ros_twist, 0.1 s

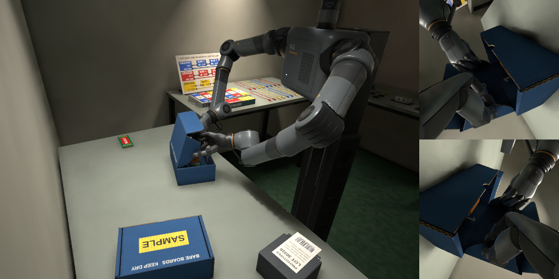R 554 -138 130, 93 -15 -32, 18 98 5, 0, tips 16 31 123, 23 47 124, 6 46 123, -14 67 120. L 545 32 133, 94 18 -29, -21 98 -5, 0, tips 18 -30 123, 23 -45 123, 6 -46 124, -14 -60 121. Base. Camera 703 889 644, -22 -86 -46, -97 23 3

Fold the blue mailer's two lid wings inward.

right_twist: {linear: {x: -0.029, y: 0.001, z: -0.037}, angular: {x: 0.02, y: -0.42, z: 0.01}}
right_gripper: {position: 0.000}
right_thumb: {thumb_x: 0.000, thumb_y: 0.000, thumb_z: 0.000}
right_index: {index_x: 0.000, index_y: 0.000, index_z: 0.000}
right_middle: {middle_x: 0.000, middle_y: 0.000, middle_z: 0.000}
right_ring: {ring_x: 0.000, ring_y: 0.000, ring_z: 0.000}
left_twist: {linear: {x: -0.023, y: -0.003, z: -0.046}, angular: {x: 0.02, y: -0.42, z: 0.00}}
left_gripper: {position: 0.000}
left_thumb: {thumb_x: 0.000, thumb_y: 0.000, thumb_z: 0.000}
left_index: {index_x: 0.000, index_y: 0.000, index_z: 0.000}
left_middle: {middle_x: 0.000, middle_y: 0.000, middle_z: 0.000}
left_ring: {ring_x: 0.000, ring_y: 0.000, ring_z: 0.000}
cmd_vel: {linear: {x: 0.000, y: 0.000}, angular: {z: 0.00}}
